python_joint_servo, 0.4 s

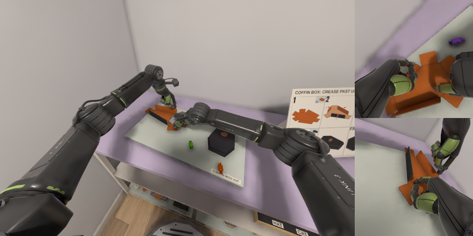R joints 78 17 -85 88 -125 56 -134, 537 70 18, -1 13 -99, 83 55 7, 0, tips 33 78 95, 29 112 121, 5 41 64, -10 38 59, -22 37 54. L joints 82 19 -64 52 71 -84 8, 627 140 71, -32 5 -95, -87 38 32, 0, tips 32 -78 94, 28 -108 122, 6 -40 63, -10 -37 59, -22 -37 55. Torso joints 286. Base. Head 8 41. Camera 104 12 483, 74 10 -66, 14 -99 0
right.servo_j([1.357, 0.300, -1.476, 1.543, -2.178, 0.984, -2.338])
right.gripper.move(0.000)
right.move_thumb(0.033, 0.078, 0.095)
right.move_index(0.029, 0.112, 0.121)
right.move_middle(0.005, 0.041, 0.064)
right.move_ring(-0.010, 0.038, 0.059)
right.move_little(-0.022, 0.037, 0.054)
left.servo_j([1.428, 0.331, -1.122, 0.907, 1.243, -1.467, 0.132])
left.gripper.move(0.000)
left.move_thumb(0.032, -0.078, 0.094)
left.move_index(0.028, -0.108, 0.122)
left.move_middle(0.006, -0.040, 0.063)
left.move_ring(-0.010, -0.037, 0.059)
left.move_little(-0.022, -0.037, 0.055)
torso.move(0.286)
base.move(0.000, 0.000, 0.000)
head.move(0.138, 0.719)

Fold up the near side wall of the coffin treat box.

right.servo_j([1.356, 0.282, -1.490, 1.508, -2.145, 1.012, -2.357])
right.move_index(0.025, 0.097, 0.126)
right.move_middle(0.005, 0.040, 0.064)
right.move_ring(-0.010, 0.037, 0.059)
right.move_little(-0.022, 0.037, 0.055)
left.servo_j([1.428, 0.329, -1.122, 0.901, 1.244, -1.467, 0.127])
left.move_thumb(0.033, -0.078, 0.094)
left.move_index(0.029, -0.109, 0.122)
left.move_middle(0.005, -0.040, 0.063)
left.move_ring(-0.010, -0.038, 0.059)
